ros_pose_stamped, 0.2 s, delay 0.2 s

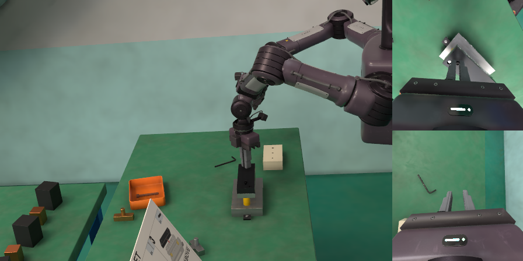R 627 -250 158, 58 -3 -81, 34 -90 28, 26. L 510 59 110, -1 0 -100, -80 60 1, 8. Base. Camera -62 1782 1053, 36 -84 -41, -93 -35 -9
right_pose: {position: {x: 0.6272, y: -0.2500, z: 0.1578}, orientation: {x: 0.928, y: 0.211, z: 0.296, w: 0.082}}
right_gripper: {position: 0.0256}
left_pose: {position: {x: 0.5097, y: 0.0590, z: 0.1098}, orientation: {x: 0.445, y: -0.896, z: -0.003, w: 0.002}}
left_gripper: {position: 0.0077}
base: {forward: 0.0000, left: 0.0000, turn_left: 0.000}

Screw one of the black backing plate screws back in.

right_pose: {position: {x: 0.6274, y: -0.2505, z: 0.1573}, orientation: {x: 0.928, y: 0.211, z: 0.295, w: 0.082}}
left_pose: {position: {x: 0.5108, y: 0.0580, z: 0.1091}, orientation: {x: 0.363, y: -0.932, z: -0.001, w: 0.002}}
left_gripper: {position: 0.0227}
base: {forward: 0.0000, left: -0.0001, turn_left: 0.000}
